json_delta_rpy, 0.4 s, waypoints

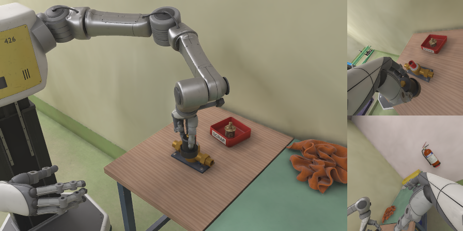R 678 -87 1129, -2 98 -18, 99 4 11, 104, tips 9 -10 133, 25 112 135, 7 113 135, -11 113 131. L 631 339 974, 14 -7 -99, 88 -46 15, 36, tips 14 -25 134, 26 -77 136, 6 -77 135, -11 -47 60. Base. Camera 1276 -285 1665, -63 55 -55, 67 74 -3

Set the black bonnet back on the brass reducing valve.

{"right": {"position": {"x": -0.2, "y": 0.5, "z": 0.3}, "rotation": {"roll": 0.0, "pitch": -0.1, "yaw": 0.0}}, "left": {"position": {"x": -32.3, "y": 38.0, "z": 16.4}, "rotation": {"roll": -0.3, "pitch": 0.3, "yaw": 44.3}, "grip": 0.21, "thumb": {"thumb_x": 1.9, "thumb_y": -25.6, "thumb_z": -6.8}, "index": {"index_x": -1.7, "index_y": 14.3, "index_z": -3.1}, "middle": {"middle_x": 0.6, "middle_y": 12.1, "middle_z": -4.0}, "ring": {"ring_x": 0.0, "ring_y": -0.1, "ring_z": 0.0}}}
